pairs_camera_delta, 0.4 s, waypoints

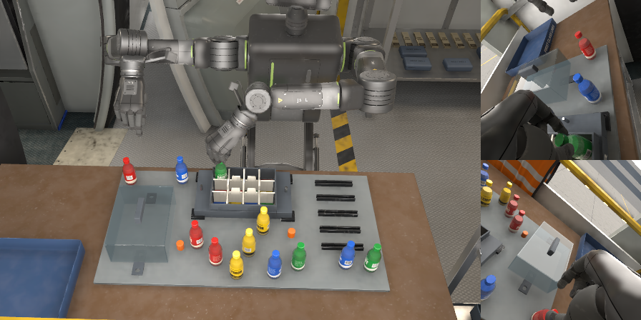R -267 -89 1284, 0 72 69, -3 69 -72, 20, tips 15 23 125, 15 71 125, 6 44 75, -10 40 66, -22 39 60. L -59 -1 1333, -3 70 71, 88 -32 35, 4, tips 16 -32 124, 16 -56 126, 6 -45 63, -10 -43 56, -22 -42 51. Base. Camera 1087, 0 -69 -73

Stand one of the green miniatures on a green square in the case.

R: position x=+0 y=-1 z=+0 rotation rx=+0.3 ry=+0.0 rz=+0.0 grip=-1 thumb thumb_x=+1 thumb_y=+0 thumb_z=+0 index index_x=+0 index_y=+1 index_z=+0 middle middle_x=+0 middle_y=+0 middle_z=+1 ring ring_x=+0 ring_y=+0 ring_z=+0 little little_x=+0 little_y=+0 little_z=+0 | L: position x=+0 y=+4 z=+4 rotation rx=-0.2 ry=+0.0 rz=+0.0 grip=-4 thumb thumb_x=+1 thumb_y=-13 thumb_z=-4 index index_x=+2 index_y=+13 index_z=-5 middle middle_x=+0 middle_y=+0 middle_z=+0 ring ring_x=+0 ring_y=+0 ring_z=+0 little little_x=+1 little_y=+0 little_z=+0 | base forward=+0 left=+0 turn_left=+0.0
